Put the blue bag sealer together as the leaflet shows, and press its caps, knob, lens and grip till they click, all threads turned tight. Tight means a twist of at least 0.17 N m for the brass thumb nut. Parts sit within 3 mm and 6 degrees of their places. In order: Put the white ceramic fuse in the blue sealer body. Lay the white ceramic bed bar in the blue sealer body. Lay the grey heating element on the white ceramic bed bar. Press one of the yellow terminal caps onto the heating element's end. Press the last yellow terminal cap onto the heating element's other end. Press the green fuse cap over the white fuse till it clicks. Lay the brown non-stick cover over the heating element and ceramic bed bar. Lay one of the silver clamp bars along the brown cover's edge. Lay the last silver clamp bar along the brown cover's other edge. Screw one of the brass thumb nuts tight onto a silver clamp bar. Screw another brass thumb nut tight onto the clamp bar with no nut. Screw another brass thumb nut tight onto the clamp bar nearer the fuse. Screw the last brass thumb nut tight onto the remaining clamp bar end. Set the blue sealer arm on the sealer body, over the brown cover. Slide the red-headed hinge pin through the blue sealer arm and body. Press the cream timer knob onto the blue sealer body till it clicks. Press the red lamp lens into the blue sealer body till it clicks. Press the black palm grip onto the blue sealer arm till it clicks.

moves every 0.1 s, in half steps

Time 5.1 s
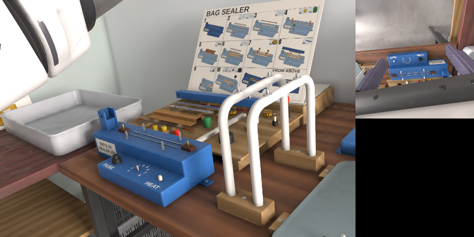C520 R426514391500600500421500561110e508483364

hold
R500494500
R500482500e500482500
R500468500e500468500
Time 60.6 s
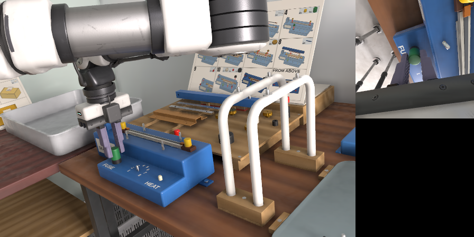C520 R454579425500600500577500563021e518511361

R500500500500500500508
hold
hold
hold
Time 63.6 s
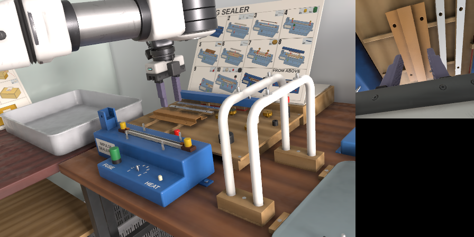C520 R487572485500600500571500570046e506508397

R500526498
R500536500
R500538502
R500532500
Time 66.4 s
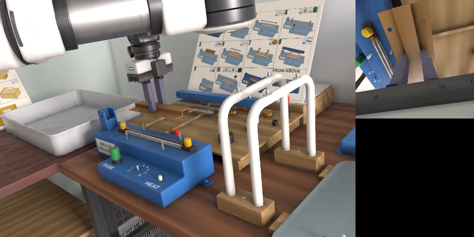C520 R480564454501600501571499570023e517504369

R477504404
R479510418
R485512435
R492516461
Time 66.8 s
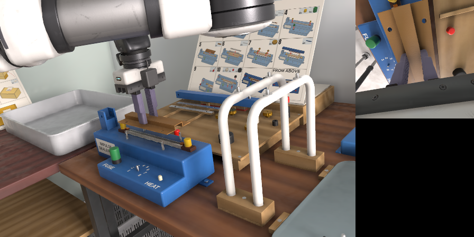C520 R475566434501600500571499570023e518504354

R496516482
R497512494
hold
hold
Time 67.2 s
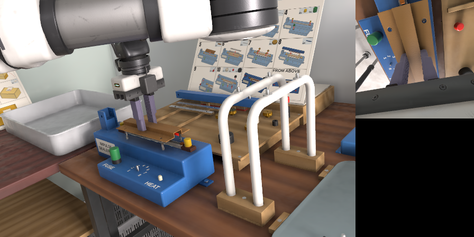C520 R475568431500600500571500570023e518505353

hold
R500508500
R502516500
R502522500
R500524500
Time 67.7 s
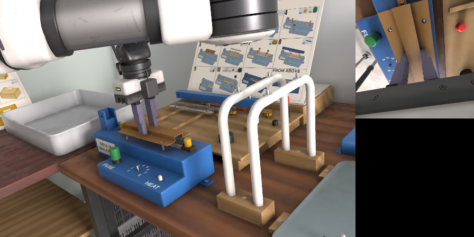C520 R475571431500600500571500570023e518506353

R500522500
R500518500
hold
hold
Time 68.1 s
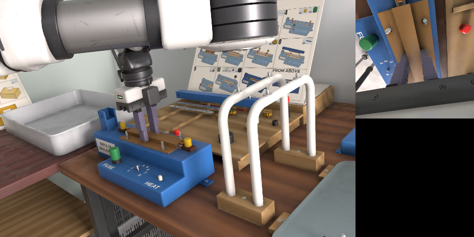C520 R475575431500600500571500570023e518508353

R500500500
hold
R500500500500500500510
R500500500500500500509
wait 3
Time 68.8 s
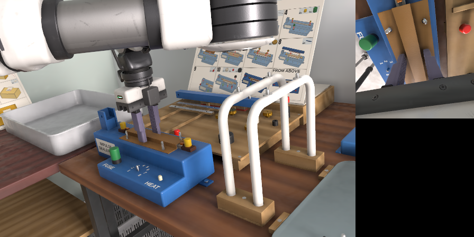C520 R475575431500600500571500570032e518508353

hold
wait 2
R500484502e498500504
R503468510
R515466543
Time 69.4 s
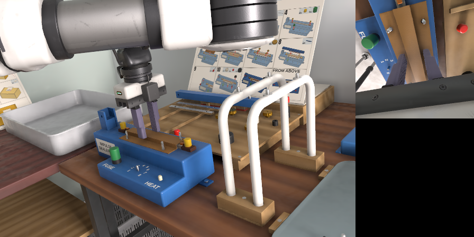C520 R475572432500600500571500570032e518508353

R527472577498500500497
R535482601500500500497
R538490606500500500500
R540496608
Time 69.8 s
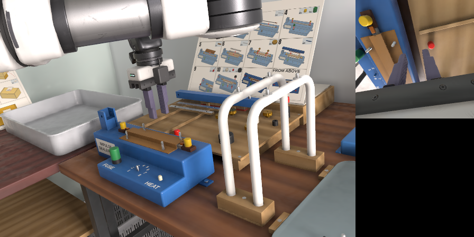C520 R481567451500600499571501570029e517505368

R541498610
R541500610
R538502608
R538504606
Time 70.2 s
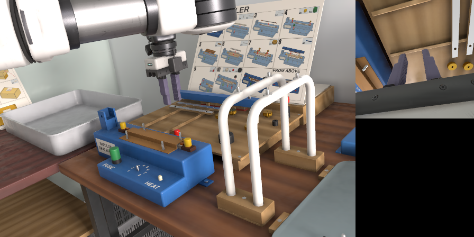C520 R489567474499600499571502570029e511505387

R538508604
R534512591
R526516572
R517520544
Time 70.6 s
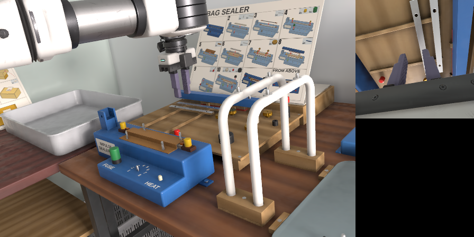C520 R496569493499600499571502570029e501506403

R508520521
R505514506
hold
hold
